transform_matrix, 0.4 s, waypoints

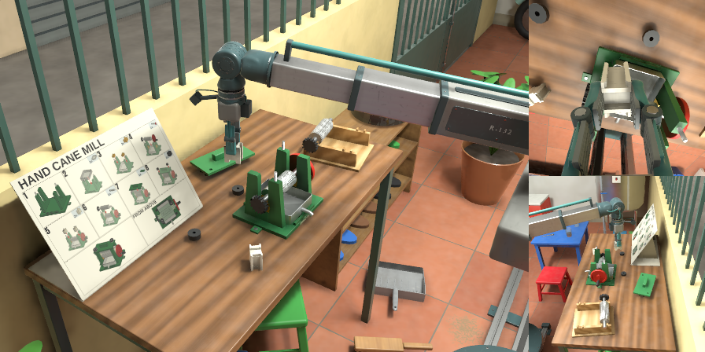R 790 256 202, 1 0 -100, 34 -94 0, 26. Camera 77 1194 883, 46 -70 -55, -84 -55 0
matrix: 0.940 0.340 0.007 0.790 0.340 -0.940 -0.001 0.256 0.006 0.004 -1.000 0.202; gripper: 0.026

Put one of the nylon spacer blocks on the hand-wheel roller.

matrix: 1.000 0.021 -0.004 0.696 0.021 -1.000 0.001 0.261 -0.004 -0.001 -1.000 0.217; gripper: 0.015
